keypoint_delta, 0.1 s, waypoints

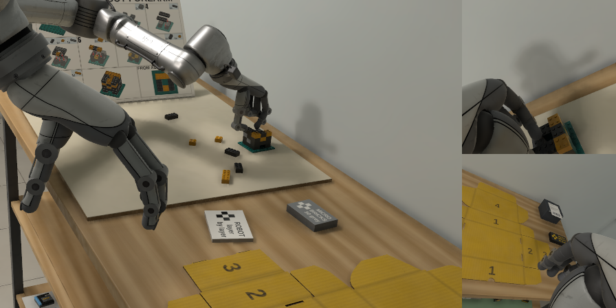R -117 318 599, 0 100 0, 100 0 -2, 104, tips 9 -10 133, 25 112 135, 7 113 135, -11 113 131. L 90 546 1448, 9 99 -6, -78 3 -63, 10, tips 17 -32 122, 19 -69 123, 7 -48 74, -11 -44 68. Base. Camera 598, 3 39 92, 100 -8 0

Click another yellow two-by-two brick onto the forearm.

R500501500501499499501499499 L500479500503500503496500497t500500500i499500500m499500505r500500503 B500500500
